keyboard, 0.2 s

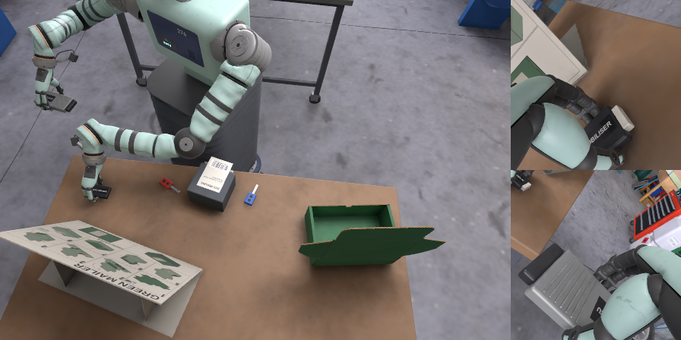R -620 886 781, 0 100 0, -32 0 -95, 52, tips 13 5 105, 17 70 105, 4 70 105. L -465 1010 517, 0 100 0, 15 0 99, 37, tips 13 -15 104, 17 -64 105, 4 -65 105. Base. Camera 1023, 4 86 52, 100 -4 0

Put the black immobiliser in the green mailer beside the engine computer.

R> x15 L> r2 x15
